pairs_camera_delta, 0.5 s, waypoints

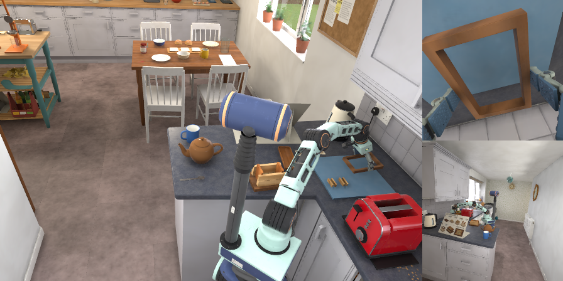R 834 114 1663, 40 65 65, -21 -63 75, 113. Base. Camera 2020, 7 -80 -59

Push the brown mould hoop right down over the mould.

position x=-184 y=-13 z=-52 rotation rx=+6.3 ry=-9.7 rz=+9.5 grip=-11 | base forward=+0 left=+0 turn_left=+0.0
